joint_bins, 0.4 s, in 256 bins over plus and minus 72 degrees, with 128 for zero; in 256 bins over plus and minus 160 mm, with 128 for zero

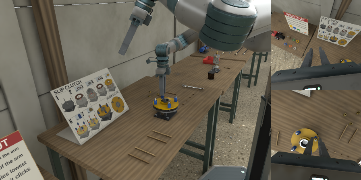R joints 51 30 -73 108 -123 95 89, 515 -117 120, 0 0 -100, -31 -95 0, 22. L joints 82 47 -64 113 -114 98 60, 674 265 466, 48 1 -88, 2 -100 0, 28. Torso joints 929. Base. Camera 544 1033 628, 11 -91 -39, -99 -10 -5

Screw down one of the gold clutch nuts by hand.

138 129 115 128 133 119 54 45 128 128 128 128 128 128 128 55 128 128 128 128
